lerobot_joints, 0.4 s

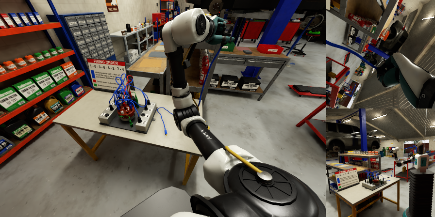R joints 61 19 105 -58 -99 -68, 363 -508 629, -42 -89 -18, 90 -43 -1, 0, tips 12 40 121, 18 48 122, 7 46 61, -11 44 56, -22 42 51. Torso joints 435. Base. Head -30 42. Camera 65 -47 725, 64 -37 -67, -50 -87 0
{"j1.pos": 60.6, "j2.pos": 18.9, "j3.pos": 104.9, "j4.pos": -57.7, "j5.pos": -99.5, "j6.pos": -67.9, "grip.pos": 0, "thumb_x.pos": 12.1, "thumb_y.pos": 39.8, "thumb_z.pos": 121.4, "index_x.pos": 18.1, "index_y.pos": 48.0, "index_z.pos": 121.6, "middle_x.pos": 6.6, "middle_y.pos": 45.9, "middle_z.pos": 61.4, "ring_x.pos": -10.6, "ring_y.pos": 43.7, "ring_z.pos": 55.6, "little_x.pos": -22.3, "little_y.pos": 42.5, "little_z.pos": 50.6, "t1.pos": 435.2, "forward.pos": 0.0, "left.pos": 0.0, "turn_left.pos": 0.0, "pan.pos": -29.9, "tilt.pos": 42.1}

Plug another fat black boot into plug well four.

{"j1.pos": 60.8, "j2.pos": 18.3, "j3.pos": 104.7, "j4.pos": -58.3, "j5.pos": -99.3, "j6.pos": -68.1, "grip.pos": 0, "thumb_x.pos": 20.1, "thumb_y.pos": 73.8, "thumb_z.pos": 101.4, "index_x.pos": 24.1, "index_y.pos": 18.0, "index_z.pos": 100.6, "middle_x.pos": 6.6, "middle_y.pos": 45.5, "middle_z.pos": 62.4, "ring_x.pos": -10.8, "ring_y.pos": 43.8, "ring_z.pos": 55.5, "little_x.pos": -21.9, "little_y.pos": 42.4, "little_z.pos": 50.7, "t1.pos": 435.2, "forward.pos": -0.1, "left.pos": -0.2, "turn_left.pos": 0.0, "pan.pos": -29.9, "tilt.pos": 42.1}
